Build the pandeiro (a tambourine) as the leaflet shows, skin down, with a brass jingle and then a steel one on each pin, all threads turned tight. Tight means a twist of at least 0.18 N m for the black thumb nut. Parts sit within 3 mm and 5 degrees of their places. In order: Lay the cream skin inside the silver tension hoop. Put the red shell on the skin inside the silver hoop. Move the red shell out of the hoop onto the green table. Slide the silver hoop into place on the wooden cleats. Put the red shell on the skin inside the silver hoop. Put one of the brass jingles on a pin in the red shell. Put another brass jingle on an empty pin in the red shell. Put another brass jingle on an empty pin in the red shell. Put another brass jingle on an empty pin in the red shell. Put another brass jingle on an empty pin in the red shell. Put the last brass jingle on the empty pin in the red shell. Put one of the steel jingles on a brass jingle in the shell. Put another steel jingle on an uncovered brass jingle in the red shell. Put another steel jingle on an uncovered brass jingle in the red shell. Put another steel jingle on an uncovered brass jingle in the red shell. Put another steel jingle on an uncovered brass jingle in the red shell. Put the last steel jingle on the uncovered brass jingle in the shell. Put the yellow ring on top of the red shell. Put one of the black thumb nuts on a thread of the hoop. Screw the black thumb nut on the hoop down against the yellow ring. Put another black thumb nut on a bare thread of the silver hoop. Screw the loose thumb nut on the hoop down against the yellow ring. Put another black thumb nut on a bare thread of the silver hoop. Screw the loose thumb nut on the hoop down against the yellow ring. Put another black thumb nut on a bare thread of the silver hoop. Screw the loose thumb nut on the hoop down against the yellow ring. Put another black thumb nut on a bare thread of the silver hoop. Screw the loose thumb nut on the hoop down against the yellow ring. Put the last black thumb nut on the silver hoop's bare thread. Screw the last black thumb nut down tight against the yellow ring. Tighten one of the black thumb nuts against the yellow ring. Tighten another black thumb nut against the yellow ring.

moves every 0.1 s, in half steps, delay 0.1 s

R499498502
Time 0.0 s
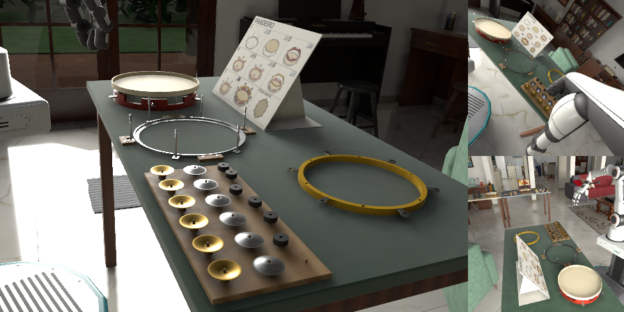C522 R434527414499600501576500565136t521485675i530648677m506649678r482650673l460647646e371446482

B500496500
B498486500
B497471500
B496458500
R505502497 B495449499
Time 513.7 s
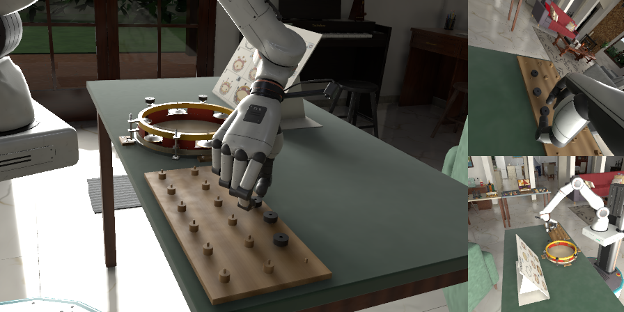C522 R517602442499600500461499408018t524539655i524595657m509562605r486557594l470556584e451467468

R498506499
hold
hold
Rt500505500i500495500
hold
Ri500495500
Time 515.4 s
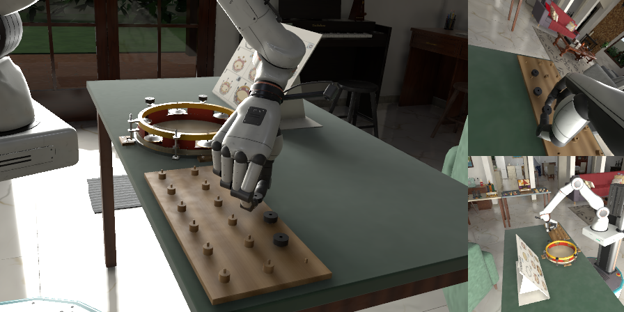C522 R517599442499600500461499408008t524545654i525586656m509561597r486557587l470557578e449464468

R498420518500490500500m500500496r499501496l500501497
R498414547500472500500t501504499i501495498m500500496r499501496l500501497
R495432578500456500500t501506498i501494498m500501497r499501497l500501497
R496462601500446500500i501493497m500502498
R496488614500440500500t500508497i501493497m500502498r500502498
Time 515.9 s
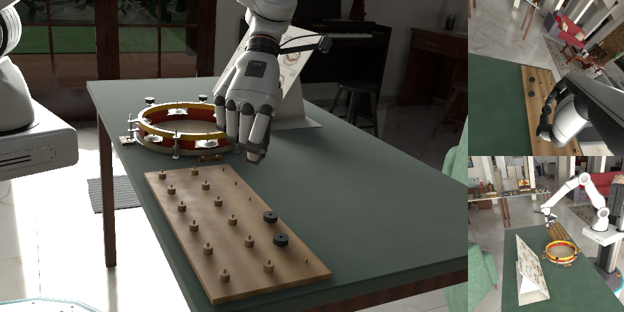C522 R517580455500600500484500401008t525544654i525586656m509562591r486558581l469559573e434454472

R497498612500436500500i501492496m500502498l500501499
R498500608502432501500r500502499
R497500604502432501500t501509497i502491496r499502499
R496500601502432501500
R497498597503432499500
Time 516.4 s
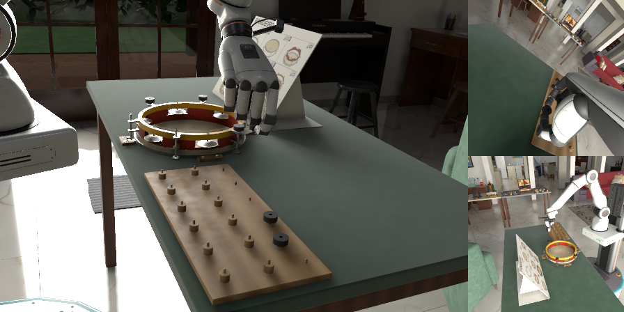C522 R517580485499600498546499411009t524545654i525586656m509564589r486561580l469560572e424450479

R497498597504432499500
R496498599504432499500
R498500602504432499500
R496500606504432499500
R498498608502434501500
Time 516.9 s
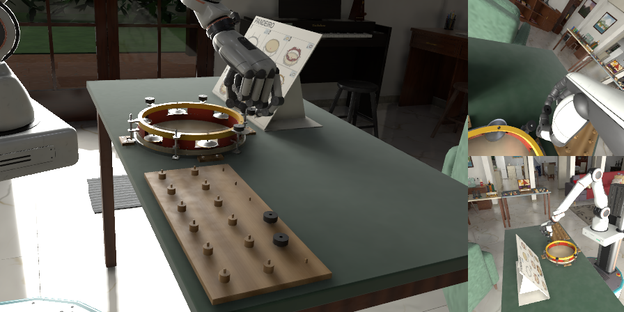C522 R516580512499600498590500457009t525545654i526586656m509564589r485561580l469560572e418448480

R499498613502434501500
R498500608504442499500
R499502598504454499500
R499508585504464499500
R498518566504476499500
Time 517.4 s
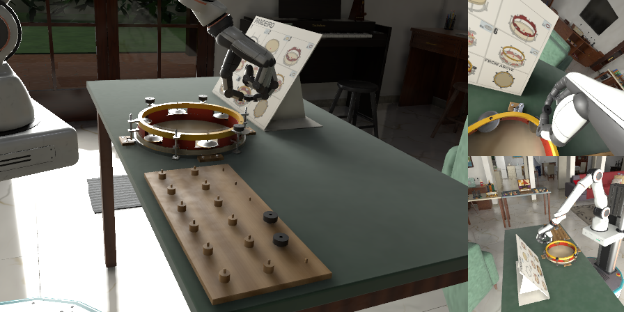C522 R516580542500600497600501508009t525545654i526586656m509564589r485561580l469560572e420451486

R498524546504488501500
R501526523504496501500
R501522509t501507497i501493497
Rt501508497i501492497
Rt501506498i501494498
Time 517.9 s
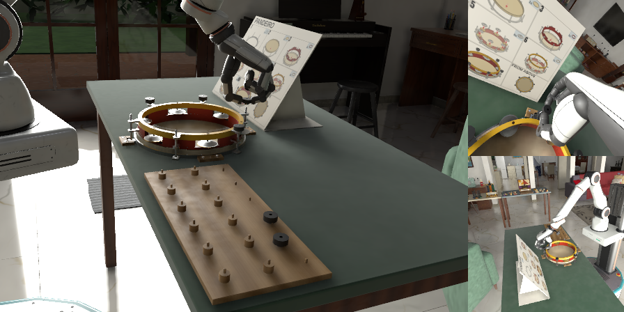C522 R515587551499600498599501517009t525545654i526586656m509564589r485561580l469560572e424454490

Rt500504499i500496499
Rm500500501
Rl501499501
Rt500504499i501495498
hold
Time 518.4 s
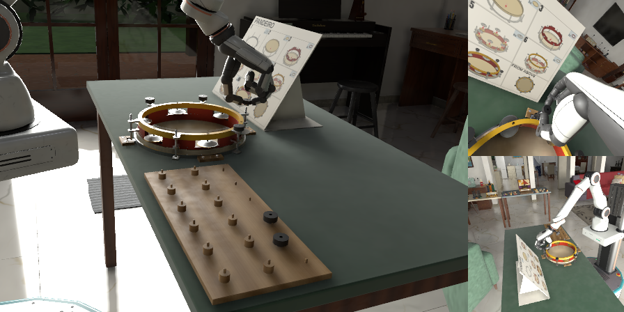C522 R516586551499600499599501517010t525544655i525587657m509564590r485561580l469559572e424454490

hold
R499500497r500500501
R499506497
R498510499
R498508499
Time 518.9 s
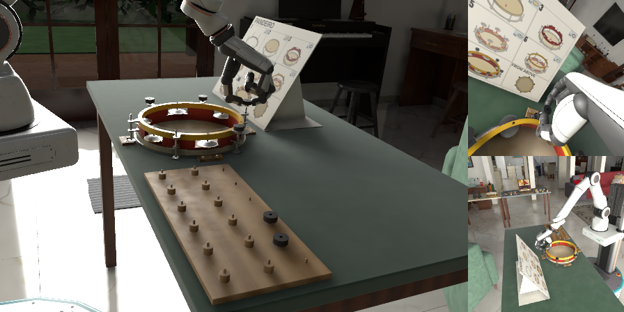C522 R516588550499600499599501517010t525544655i525586657m509564590r485561581l469559573e425454491

R498506499
R499508497
R499508497
R499508497
R499508497
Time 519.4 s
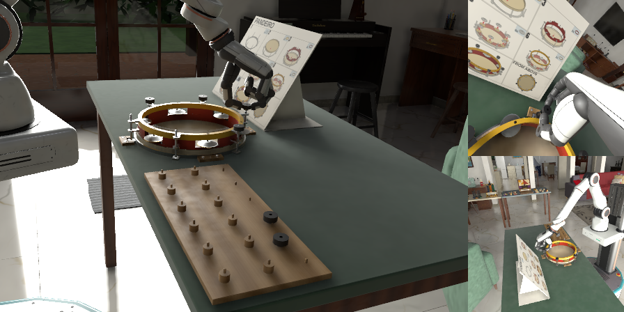C522 R515590551499600499599501517010t525544655i525586657m509564590r485561581l469559573e426455492

R499508497
R499504497
Rt500505498i501495498r500500499
Rt500506498i501494497
Rt500507498i501493497l500500499
Rt500508497i501492497m500500499
R499500497501504498500t501510496i502491496r500501499
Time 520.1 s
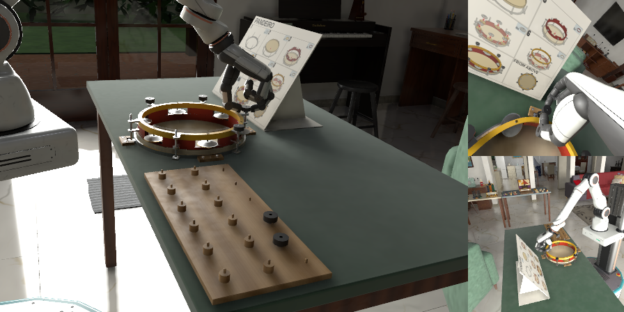C522 R515592551499600499599501517010t525544655i525586656m509564590r486561580l469559573e426456492

R497500497501514498500
R497500497502536501500t501509497
R497500497500568500500i501491496
R496500499498590499500
R496500499498598499500
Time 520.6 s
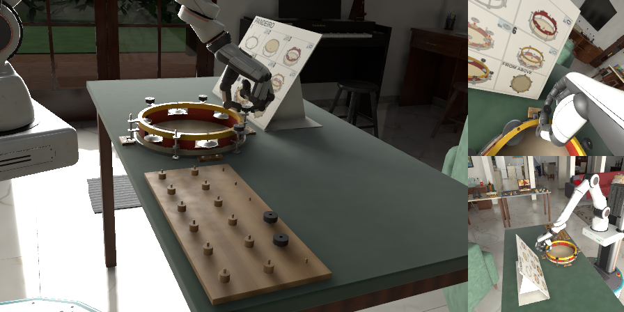C522 R515591551500600500598500479009t525544655i526585656m509564589r486561580l468559572e427459499

R496500499500598500500
R496500501499600502500
R496500501497600501500
R496500501497598501500
R497500501499600502500
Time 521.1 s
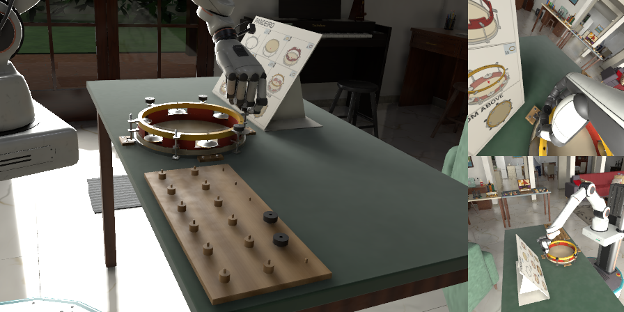C522 R515591551501600499539499408009t525544655i525585656m509564589r486561580l468559572e438477514

R497500501501598503500
R499500502501578503500
R500500500501540503500
hold
hold
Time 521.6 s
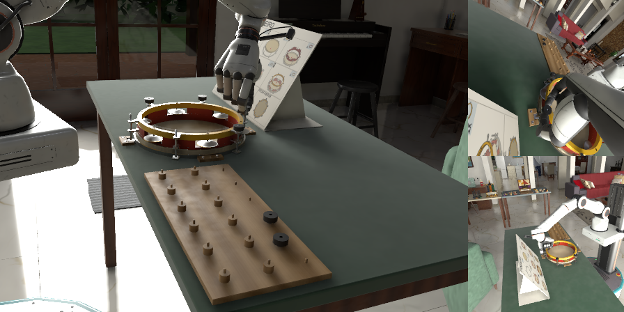C522 R514592551500600499475499403009t525544655i525585656m509564589r486561580l468559572e447491518

R498500499500496500500t500507497i501493497
R498500499500490500500t500503499i500497499
R499500497500476500500t500499500i500501500
R499500497500460500500i500501500
R501498498500436500500t500498500i500502500
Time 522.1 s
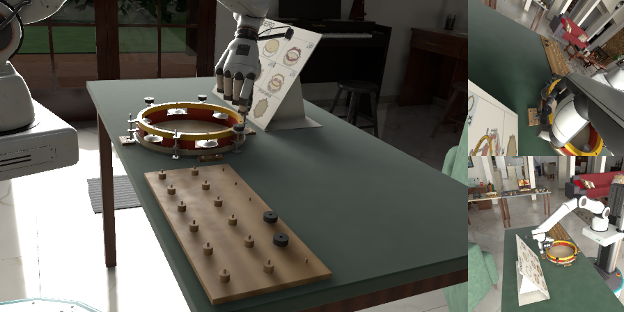C522 R514592551500600499489499401011t525543655i525587656m509564589r486561580l468559572e444487517

R501498496500416500500t500498500i500502500
R499496496501408498500t500497500i500503500
R499494496501406498500t500499500i500503500m500499503r500499502l500499502
R501494496501406498500
R503496497501408498500m500499508r500500505
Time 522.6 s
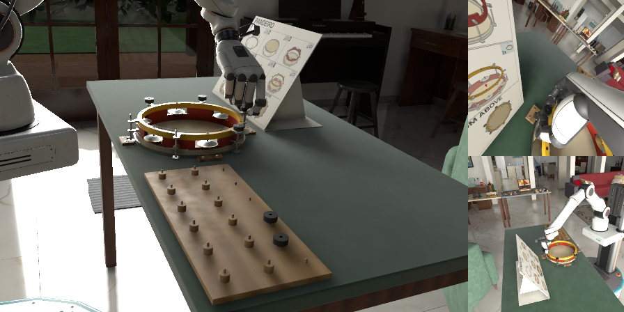C522 R515592551499600499564500423015t525541654i525590656m509563590r486561581l468558573e432467508

R503496499501408498500t499500500i499501500m500500508r500500506l502498507
R501496498503408499500m499500509r500500506l501499506
R501496498503408499500m499499507r500499503l501499504
R501496496503414499500t500501500r500500503l500500502
R501496498503446499500l501500502
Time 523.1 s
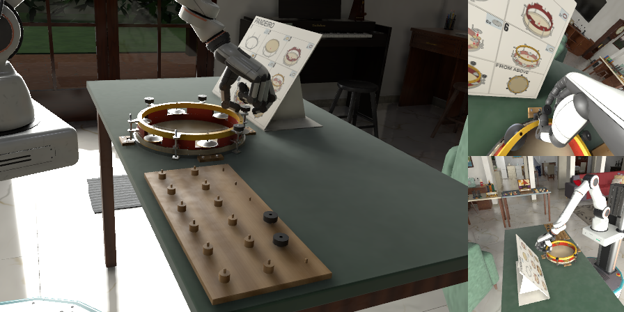C522 R515592551500600498600501501015t524541654i524592656m509562602r486560588l469556580e426456494

Rm500500502r500500503l501500502
R501496498503498499500r500499502l501500502
R499496497m500500502l500500502
Rr500499501l500500502
Rr500499501l500499502
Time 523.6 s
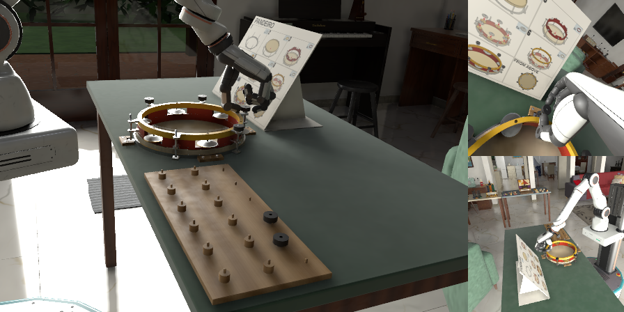C522 R515592551500600499599500517014t525542655i524592656m509561605r486559591l469556583e426455492

Rr500499501l501499501
Rt500504500i501495500r500498502
hold
Rt500504500i501495500
Rt500498500i500495500
Ri500495500
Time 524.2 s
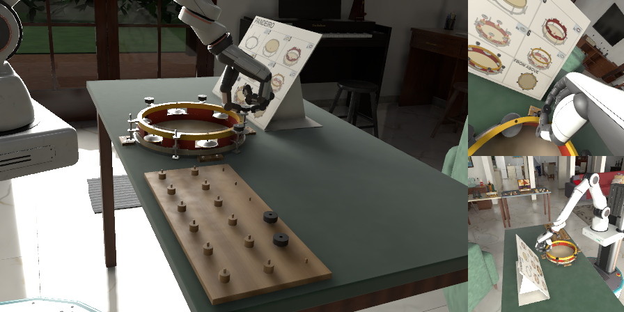C522 R515592551500600500599500517009t525544655i525588657m509561605r486557594l470555584e426455492

Rt500499500i500499500
Rt500504499i500497498m500501499r500500499l500500499
Rt501508497i501494496m500500496r500500496l501500496
Rt501509497i502492496m500500495
Rm500500495r500500496l501501496
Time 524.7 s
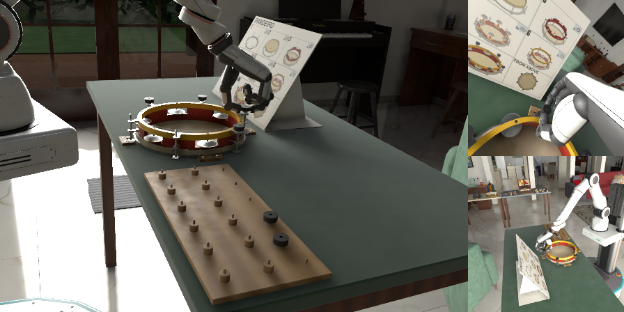C522 R515592551500600500599500517007t525545654i525585656m509561601r486557590l470555581e426455492

R500498500500522500500t500509497i501491497m500500495r500500496l501501496
R500498500500560500500m500500496r500500496
R498498499500586500500t501509497m500500496r500501496l500501497
R498498499500596500500m500500496r500501496l500501497
R498498499498600499500m500500496r499501496l500501497
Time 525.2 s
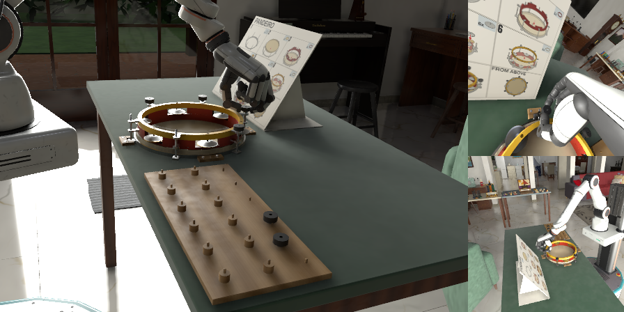C522 R515592551501600501592500460007t523544655i525584657m509562594r486557584l470557576e428460501

R496498501497600501500m500500496r499501496l500501497
R495498503497600501500
R497498501499600502500t503509496m500502498r500502498l500501498
R497498501499604502500
R499498502499604502500
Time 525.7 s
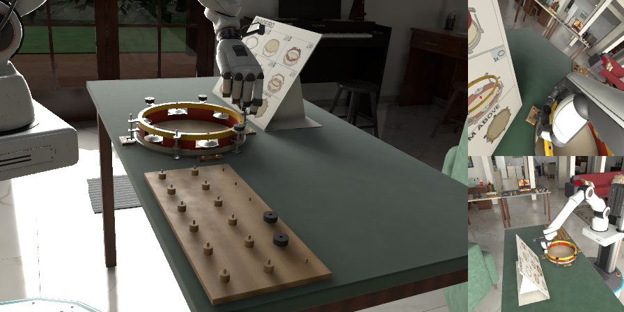C522 R514592551501600499520499402008t524544655i525584657m509563590r486559580l469559573e439479515

R499498502499594502500m500501499r499502499l500501500
R499498502501556503500
hold
hold
R501498498i502492496
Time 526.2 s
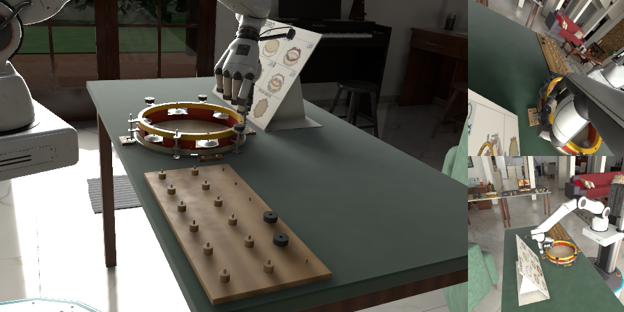C522 R514592551500600499476499403008t524545654i525585657m509564589r485561580l469560572e447492518

R501498498500496500500t501504498i501496498
R501498498500490500500t499500500i500500501
R501498498500476500500t500499500i500501500
R501498496500460500500t500498500i500501500
R499498496500438500500t500498500i499502499
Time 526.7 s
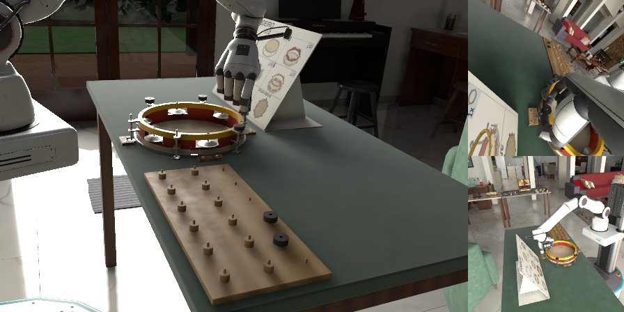C522 R514592551500600499494499400011t524543655i525587657m509564589r485561580l469560572e444487517

R499498496500418500500t500497500i499503500
R499496496500408500500t499496500i499504499
R499496496501408498500t500496500
R501496496501406498500t500499500i500502500m500499505r500499502l500499502
R501496496501406498500t501502500i500501500m500499508r501499505l500497507
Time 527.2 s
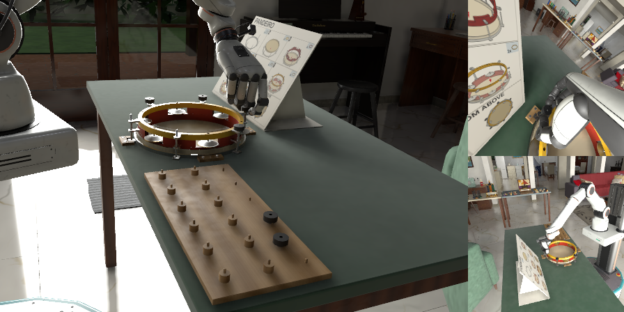C522 R515592551500600499571499429018t524538655i524591656m509564590r485561580l468559573e432467508

R501496496501408498500m500499508r501498505l500498505
R501498498503408499500t500502500m500500509r501498509l501498507
R501498498503408499500m500499507r500498507l501500504
R499496496503416499500m500500503r499499507l501500502
R499496496503448499500m500500503r499500503l501500502
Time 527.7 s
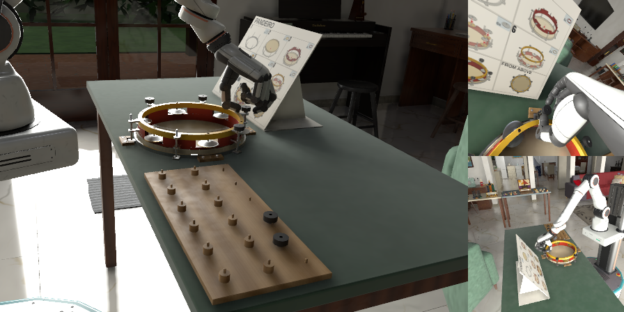C522 R515592551500600499600500509015t524541655i524592657m509562602r486557591l469557581e426456494

Rr500500502
R501498498502498501500r500500501
Rm500500502l500499502
hold
Rt500502500i500497500l501499502
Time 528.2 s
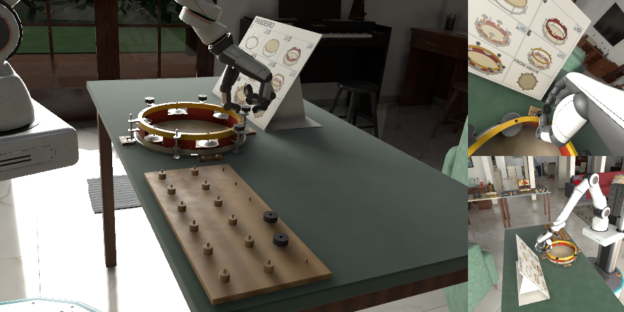C522 R515592551500600500599500517015t524541655i524592657m509562605r486557593l469556584e426456492

Rt500505500i500495500
hold
Rt500499500i501495500
Ri500498500
Rt501502498i501497498m500500499r500500499l500500499
Rt501507498i501494497m500499495r500500496l500500496
Rt501509497i501492496l501500496
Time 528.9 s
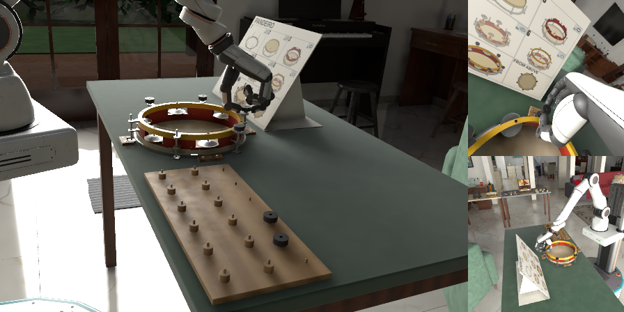C522 R515592551500600500599500517010t525543654i525587656m509562604r486557592l470555583e426456492

R498496499500506500500m500500495r500500496l501501496
R498496499500540500500t501508497i502491496m500500495r500500496l501501496
R498496499500576500500r500500496
R498496499500594500500t501509497m500500496r500501496l501501497
R498496499498598499500i501492497m500500496r500501496l500501497
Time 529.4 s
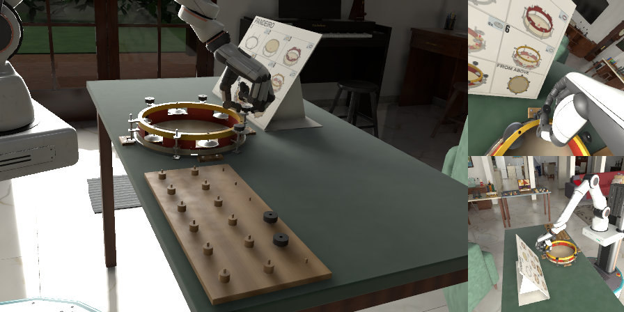C522 R515592550500600501595500469008t524544654i526585656m509562596r486557586l470557577e427459499

R497496501498598499500
R497498501497600501500m500500496r500501496l500501497
R497498501497602501500
R499498502499604502500t503510496m500501497r499501497l500501498
R499498502499604502500
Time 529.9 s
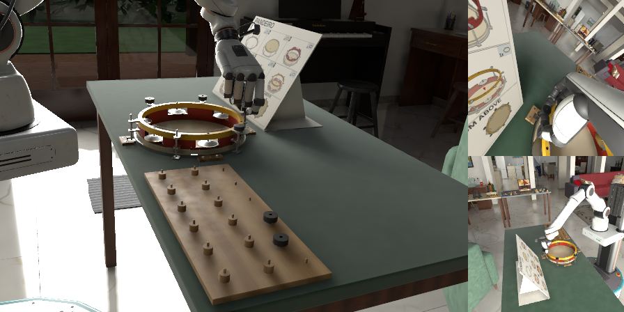C522 R514592551501600500530499404008t522544655i525585657m509562591r486559581l469558573e438477514

R499498502499604502500m500502498r499502499l500501499
R502498501501576503500
R503498499501536503500
hold
R501498498
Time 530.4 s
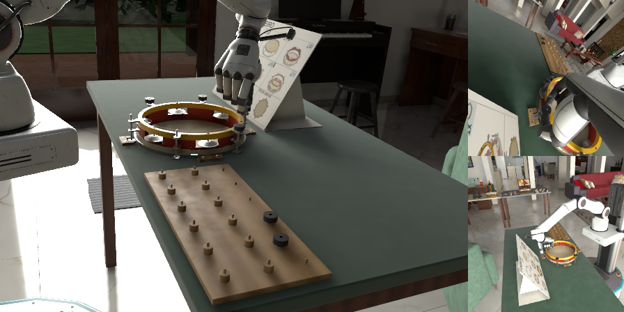C522 R514592552500600499475499403009t523545654i525586657m509564589r485560580l469559573e447492518

Rt504508497i501492496r500501499
R501498498502496501500t502504499i501496499
R501498498502492501500t499500500i500500501r500499500
R501496496500482500500t499499500i500501500r500499500
R501498496500468500500t500498499i500501499
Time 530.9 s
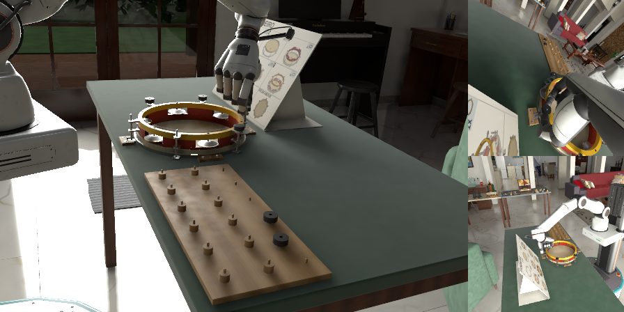C522 R514592551500600499482499402011t522543655i525587658m509564589r486560580l469559572e446490518

R499498496500448500500t500498499i500502499
R499498496500424500500t500497500i500503500
R499496496500410500500t500497500
R499496496501408498500t501500501i500503500m500499506r500499505l501498504
R501496498501406498500m500499508l500498504
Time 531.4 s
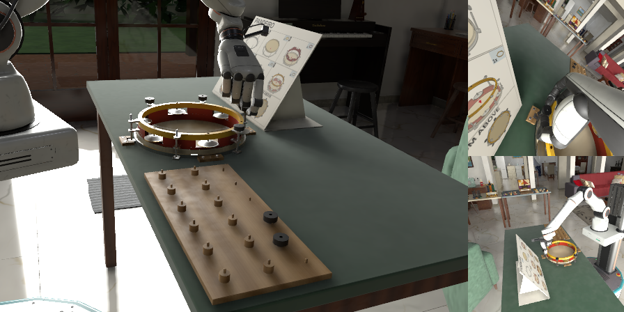C522 R515592551500600499551500414016t523540654i525591657m509564590r486559581l469559573e435472512

R501496498501406498500t501502500i499501499m500499508r500496506l501498508
R501496496501406498500t501501500m500500509r500499508l501498506
R501498496501408498500m500499508l500500504
R501498496501408498500m500499506r500501505l500500502
R501496496503408499500m500500503r500500503l501500503
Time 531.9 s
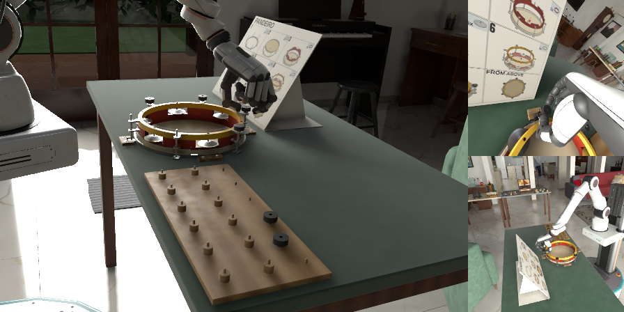C522 R515592551500600498599500486014t524541655i524592656m509562604r486557591l469556581e427458497

R499496497502432501500l501500502
R499496497503470499500l501500502
R499498497503494499500l500499501
hold
hold
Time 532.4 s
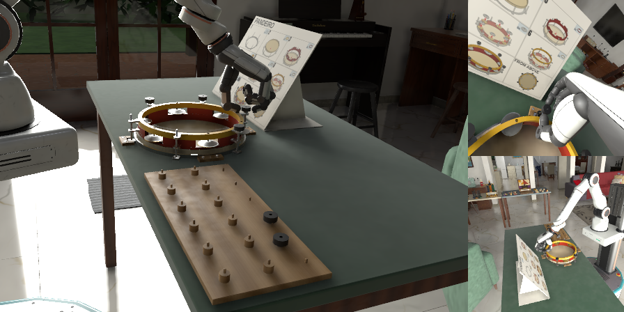C522 R515592551500600499598500517014t524541655i524592656m509562605r486557593l469555584e426455492

Rt500505500i500495500
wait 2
Rt500498500i500495500
Rt500499499i500498499
Rt501503498i501496498m500500497r500501497l501501498
Rt501507497i501494496m500500495r500500496l501501496
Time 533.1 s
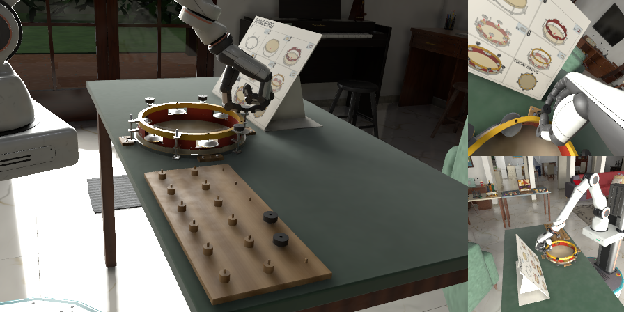C522 R515592551500600499599500517010t524543655i525587657m509562605r486557593l469555584e426455492

Rt501504498i501497498r500500496
R500496500500526500500t500503499i500496499m500500495r500500496l501501496
R501496498500564500500m500500496r500500496l501501497
R498496499500588500500m500500496r500501496l501501497
R498496499500598500500t501506498i501496498m500500496r500501496l500501497
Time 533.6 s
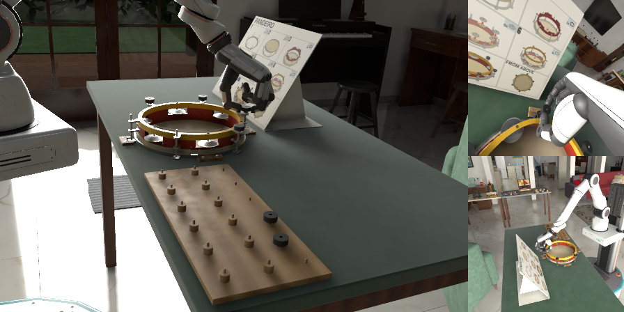C522 R515592551500600500599500485009t524544654i525586656m509562597r486557587l470557578e427459498

R498498499498600499500t501507498i501495498m500500496r500501496l500501497
R497498501497598501500t502509497i501495497m500500496r499501496l500501497
R497498501497598501500t502510496i501494497m500501496r499501497l500501497
R497498501499602502500r499501497
R499498502499606502500m500502498r500502498l500501498
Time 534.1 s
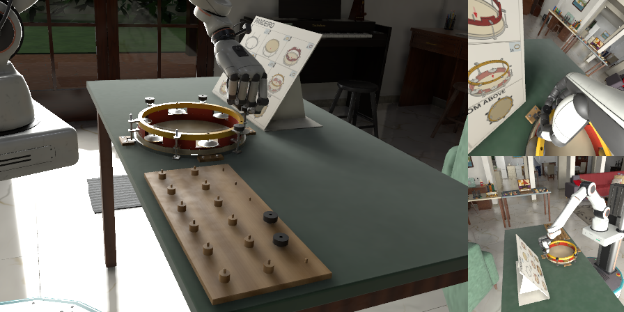C522 R514592551501600500546499411008t523545654i525585656m509563591r486559581l469559574e437475513

R500498500499604502500i501493497
R502498501499590502500r500502499
R502498501501550503500
R501498498501516503500
hold
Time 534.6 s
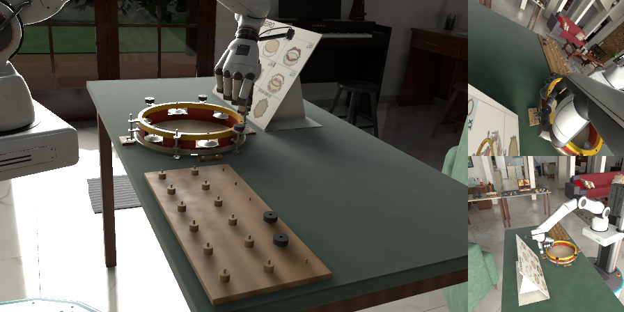C522 R514592552500600499475499403008t523546654i525586656m509564589r486561579l469560572e447492518

hold
hold
R501496498500496500500t502507497i501493497
R501498496500490500500t501503499i501497499
R501498496502476501500t500499500i500501500
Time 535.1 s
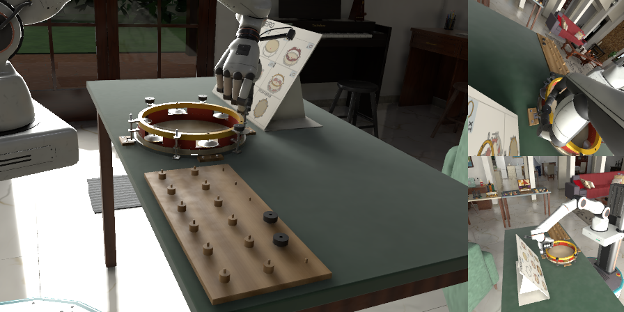C522 R514592551500600499479498402009t524545654i525586656m509564589r486561579l469560572e447491518

R501496496502460501500
R501496496500438500500t500498500i500502500
R499498496501416498500t500498500i500502500
R497496495501408498500t500497500i500503500
R497496495501408498500i499502500
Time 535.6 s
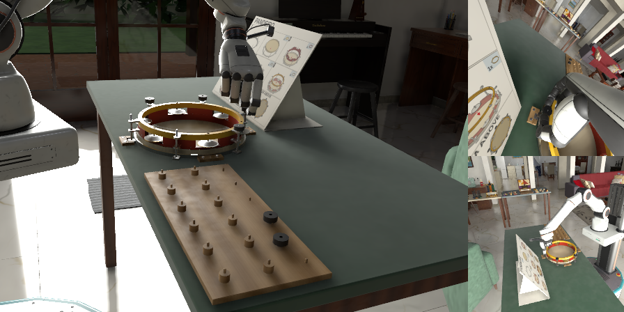C522 R515592551500600499541500409014t524541655i525589656m509564589r486561579l469560572e436475513

R501498496501406498500t499499499
R501498498501408498500i500501500m500500501r500500501l500500501
R499496497501408498500t500501500i500501500m500499505r500498503l500499502
R499496497501408498500r500498503
R501498498503408499500r500499503l500499502
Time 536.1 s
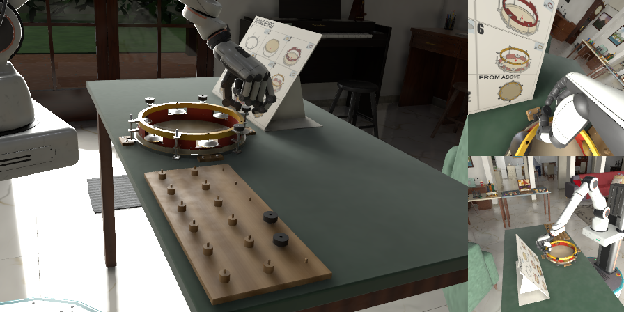C522 R515592551500600499597500475015t524541654i525591656m509563593r486559582l468559574e427459499

R501498498502412501500m500499506r500499506l500500504
R499496496503446499500i500501500m500499507r500499506l501498506
R499496497503482499500m500499507r500499506l501498505
Rl501498504
Rm499500503r500500503l501499504
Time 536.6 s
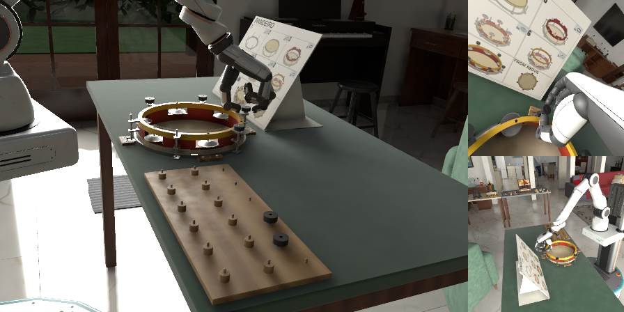C522 R515592551500600499598500517014t524541654i525592657m509562602r486558590l469556581e426456492

Rt500503500i500497500m499500504r500500504l501499504
Rt500505500i500495500
Rm500500502
Rt501499500i501495500
Ri501495500
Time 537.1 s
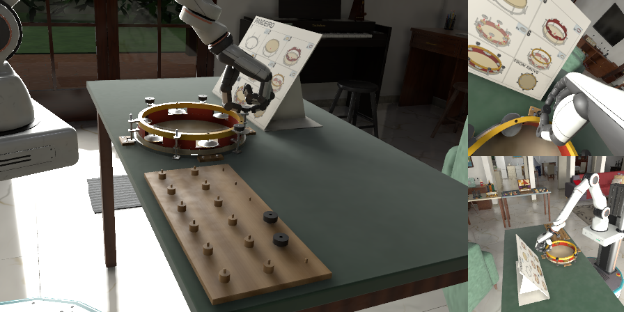C522 R515592551500600499599500517010t524544655i525588657m509561605r486558593l470555585e426455492

Rt501500500i500498499
Rt500505498i500497497m500500498r500500498l500500498
Rt501509497i501494496m500499495r500500496l501500496
R499498497500506500500r500500496l501501496
R499498497500540500500i501493498m500500495r500500496l501501496
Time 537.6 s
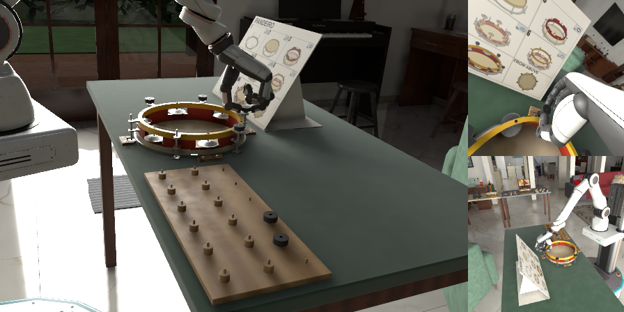C522 R515592551500600499599500515008t525544654i525586656m509561601r486557590l470556581e426456492

R499498497500576500500t500508497i501492497m500500495r500500496l501501496
R498498499500594500500t501509497r500500496
R498498499498600499500m500500496r500501496l500501497
R496498499498600499500m500500496r499501496l500501497
R496498501497598501500m500500496r499501496l500501497
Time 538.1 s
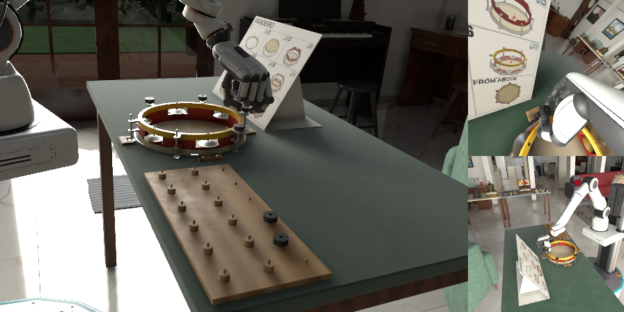C522 R515592551501600500577499436007t523544654i525584656m509561594r486558584l470557576e430465506

R497498501499600502500m500501496r499501496l500501497
R499498502499604502500
R500498500499604502500m500502498r500502498l500501498
R500498500499604502500
R500498500501576503500
